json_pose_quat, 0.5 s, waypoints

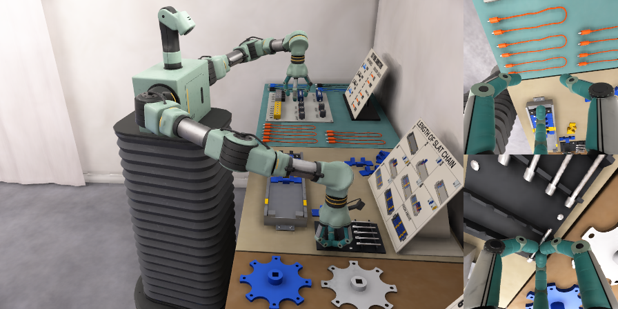R 645 -282 11, 0 0 -100, 20 -98 0, 3, tips 0 -13 132, 6 4 133, -7 4 132. L 389 458 214, -1 0 -100, 83 55 0, 71, tips 0 44 146, 38 -22 146, -37 -21 146. Base. Camera 698 -1261 807, -31 84 -45, 94 33 -4
{"right": {"position": [0.645, -0.282, 0.011], "rotation": [0.000, 0.995, 0.103, 0.000], "gripper": 0.003, "thumb": [0.000, -0.013, 0.132], "index": [0.006, 0.004, 0.133], "middle": [-0.007, 0.004, 0.132]}, "left": {"position": [0.389, 0.458, 0.214], "rotation": [0.003, -0.473, -0.881, 0.000], "gripper": 0.071, "thumb": [0.000, 0.044, 0.146], "index": [0.038, -0.022, 0.146], "middle": [-0.037, -0.021, 0.146]}, "base": [0.000, 0.000, 0.000]}

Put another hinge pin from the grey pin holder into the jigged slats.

{"right": {"position": [0.644, -0.281, 0.054], "gripper": 0.000, "thumb": [0.000, -0.011, 0.131], "index": [0.003, 0.001, 0.130], "middle": [-0.004, 0.003, 0.130]}, "left": {"gripper": 0.072, "middle": [-0.038, -0.022, 0.146]}}
